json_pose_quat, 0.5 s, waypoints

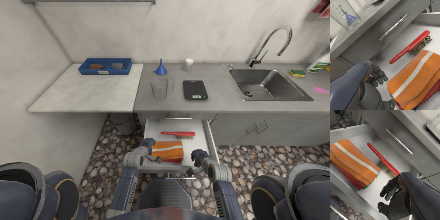R 266 -175 183, -9 1 -100, 99 14 -9, 11, tips 16 33 124, 21 60 125, 4 59 125, -13 61 122, -28 63 109. L 341 84 181, 3 -6 -100, -98 19 -4, 46, tips 15 -16 124, 21 -77 125, 4 -77 125, -13 -78 122, -27 -80 109. Base. Head 0 52. Camera 106 0 883, 62 0 -79, 0 -100 0
{"right": {"position": [0.266, -0.175, 0.183], "rotation": [0.039, -0.656, -0.753, 0.025], "gripper": 0.011, "thumb": [0.016, 0.033, 0.124], "index": [0.021, 0.060, 0.125], "middle": [0.004, 0.059, 0.125], "ring": [-0.013, 0.061, 0.122], "little": [-0.028, 0.063, 0.109]}, "left": {"position": [0.341, 0.084, 0.181], "rotation": [0.006, 0.636, -0.771, 0.034], "gripper": 0.046, "thumb": [0.015, -0.016, 0.124], "index": [0.021, -0.077, 0.125], "middle": [0.004, -0.077, 0.125], "ring": [-0.013, -0.078, 0.122], "little": [-0.027, -0.080, 0.109]}, "base": [0.000, 0.000, 0.000], "head": [0.001, 0.906]}

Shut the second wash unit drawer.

{"right": {"position": [0.200, -0.231, 0.174], "rotation": [0.065, -0.673, -0.734, 0.065], "gripper": 0.013, "thumb": [0.015, 0.033, 0.124], "middle": [0.004, 0.061, 0.126]}, "left": {"thumb": [0.015, -0.017, 0.124], "index": [0.021, -0.078, 0.125], "middle": [0.004, -0.078, 0.125], "little": [-0.027, -0.079, 0.110]}}
